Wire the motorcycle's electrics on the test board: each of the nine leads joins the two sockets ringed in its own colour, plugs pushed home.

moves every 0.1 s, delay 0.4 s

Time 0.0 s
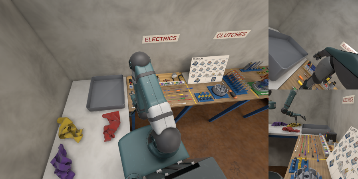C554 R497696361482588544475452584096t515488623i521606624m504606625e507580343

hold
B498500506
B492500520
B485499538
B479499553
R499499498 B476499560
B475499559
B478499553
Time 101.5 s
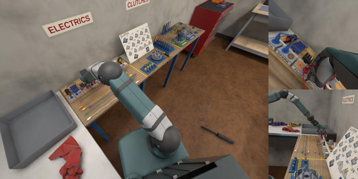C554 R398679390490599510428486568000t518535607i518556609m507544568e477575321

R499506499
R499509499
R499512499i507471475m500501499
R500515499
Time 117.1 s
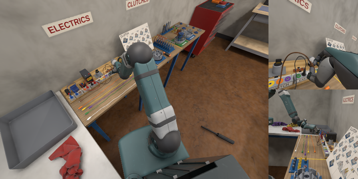C554 R454662419443575535511465593002t518535606i519557608m507545562e504561329

R461519502495498514500
R471515506498498507500
R480511506
R490506504500499500500
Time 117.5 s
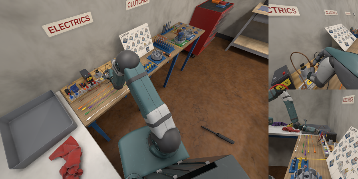C554 R432666408414541530527488595002t518535607i519557608m507545562e492571331

Rt502518489i503484490
Rt501514492i502488493m500500499
Rt500511494i501491495
Ri501491495
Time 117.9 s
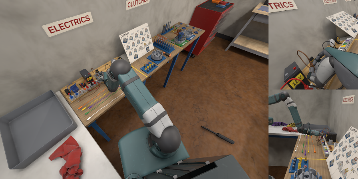C554 R418672409408531526526496597002t518535607i519557608m507545562e485583333

Rt501510494
hold
hold
hold
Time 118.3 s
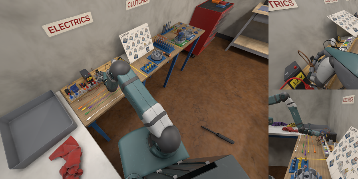C554 R417672410408531525526496597001t518535607i520557608m507545562e485584333

hold
hold
hold
hold
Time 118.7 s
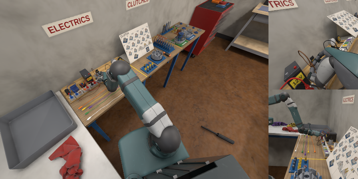C554 R417672410408531526526496597001t517535606i519557608m507545562e485584333

hold
hold
hold
R500505500499499496500
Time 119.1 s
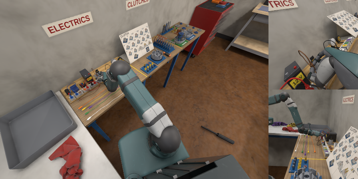C554 R417672410408531526526496597001t517535606i519557608m507545562e485584333

R501509499498499492500
R501510499497499492500
R501509499498499493500
R500509500499499495500
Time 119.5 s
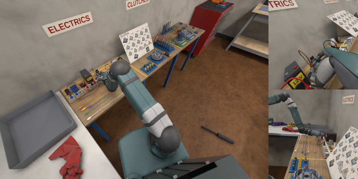C554 R417672410408531526526496597001t517535606i519557608m507545562e485584333

R500509500
R500508500
R500507500
R500505500
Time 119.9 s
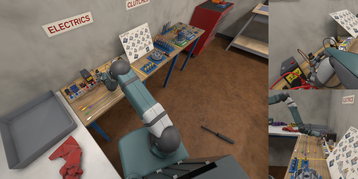C554 R418677409412541523523497597001t517535606i519557608m507545562e485583333

R501503500
R501502500
Rt502511494i502489493m500500501
Rt501511495i502489494
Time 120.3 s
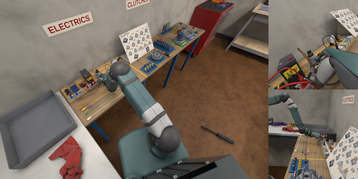C554 R418681409413543522523497597001t517535606i519557608m507545562e485586334

Rt501510495i501490494
Rt500512494i499489494
Rt501514492i500488492
Rt501511494i501490494
